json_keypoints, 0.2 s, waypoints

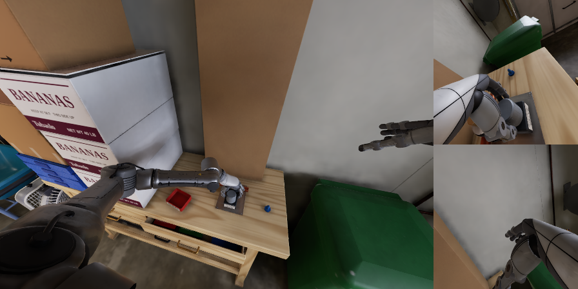R 571 -252 564, 53 60 -60, 77 -64 4, 104, tips 9 -10 133, 25 112 135, 7 113 135, -11 113 131. L 596 110 83, 0 2 -100, -42 91 2, 60, tips 12 -13 134, 25 -89 136, 7 -89 135, -11 -43 72. Camera 137 29 789, 74 26 -62, 33 -94 0
{"right": {"points": [507.6, -323.8, 636.2, 523.6, -212.6, 561.3, 618.5, -291.8, 566.1], "thumb": [8.8, -9.9, 133.1], "index": [24.9, 112.2, 134.9], "middle": [6.5, 112.7, 135.3], "ring": [-11.4, 113.1, 131.4]}, "left": {"points": [596.5, 107.6, 202.9, 579.4, 146.1, 83.7, 613.3, 73.7, 82.2], "thumb": [12.3, -12.5, 134.0], "index": [25.3, -88.6, 135.8], "middle": [6.8, -88.8, 135.4], "ring": [-11.0, -43.1, 71.5]}}

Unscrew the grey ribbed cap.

{"right": {"points": [507.7, -324.2, 636.1, 523.6, -213.0, 561.2, 618.6, -292.1, 566.1]}, "left": {"points": [600.5, 109.3, 204.9, 598.3, 151.3, 85.6, 599.8, 71.3, 84.3], "thumb": [12.7, -12.6, 134.1], "index": [25.3, -88.5, 135.8], "middle": [6.8, -89.3, 135.4], "ring": [-11.0, -43.1, 70.8]}}
